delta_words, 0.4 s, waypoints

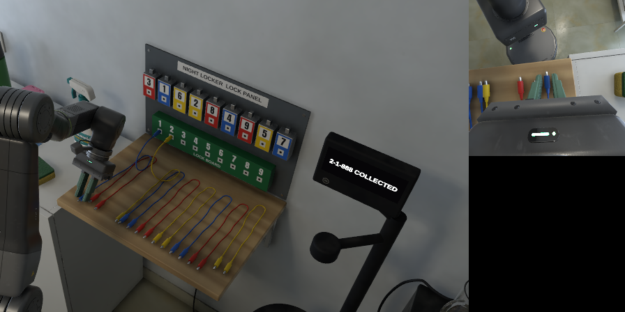R -316 982 923, -29 84 -46, -85 0 53, 19. Base. Camera 1858, 8 65 76, 99 -12 0

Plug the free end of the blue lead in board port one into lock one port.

R right 5 down 2 away 8
